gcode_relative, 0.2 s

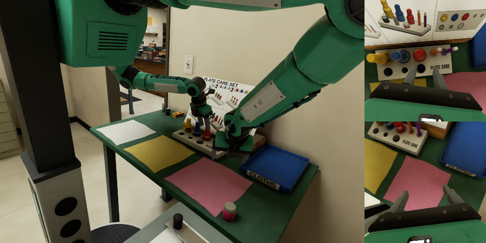R 325 -383 137, 39 29 -87, 57 -82 -2, 92. L 500 -142 130, 34 -8 -94, -25 -97 0, 42. Base. Camera -232 -664 507, 68 63 -38, 69 -72 6

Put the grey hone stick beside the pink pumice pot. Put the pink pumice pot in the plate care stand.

T1 G91 G1 X-6.3 Y-5.7 Z-2.0 A-0.7 B0.7 C-2.0 S89.5
T2 G91 G1 X-4.3 Y18.1 Z5.2 A0.0 B0.0 C0.0 S46.7
